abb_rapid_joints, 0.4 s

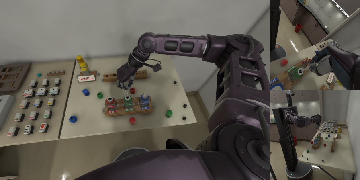R joints 80 52 -87 114 108 -60 -46, 400 -82 238, 0 0 -100, -18 98 0, 6, tips 12 29 104, 20 46 105, 5 50 105, -8 35 47, -18 35 42. Torso joints 773. Base. Head -19 58. Camera 117 -25 660, 51 -17 -84, -32 -95 0
MoveAbsJ [80.0,52.4,-87.0,113.8,108.2,-60.1,-46.2], vmax, fine, tool0;
g_MoveTo 6.4;
Set_thumb [12.3,29.1,104.0];
Set_index [19.6,46.3,105.2];
Set_middle [5.0,49.8,104.8];
Set_ring [-8.5,35.0,46.8];
Set_little [-18.3,35.3,42.4];
Set_torso [773.1];
Set_base [0.0,0.0,0.0];
Set_head [-18.6,57.5];

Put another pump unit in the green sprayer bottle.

MoveAbsJ [79.0,52.0,-87.4,113.5,107.1,-59.2,-46.4], vmax, fine, tool0;
g_MoveTo 0.0;
Set_thumb [14.2,44.7,98.1];
Set_index [18.1,38.7,102.2];
Set_middle [4.8,42.4,101.5];
Set_ring [-8.6,35.2,46.8];
Set_little [-17.8,34.9,42.6];
Set_head [-18.5,57.6];
